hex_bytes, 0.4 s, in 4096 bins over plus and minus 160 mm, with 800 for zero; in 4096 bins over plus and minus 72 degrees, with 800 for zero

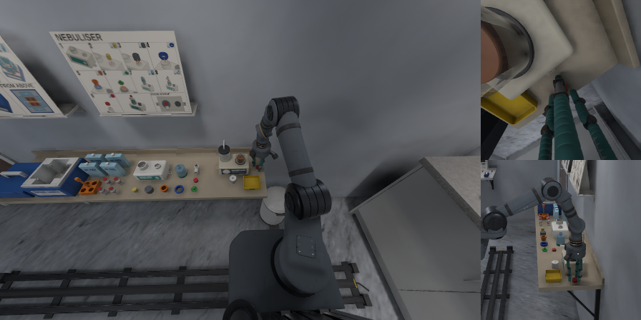R 113 817 587, 0 100 0, -12 0 99, 42. Camera 841, 0 79 61, 100 0 0

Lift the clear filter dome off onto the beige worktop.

85388152C7A481B8ED6BC
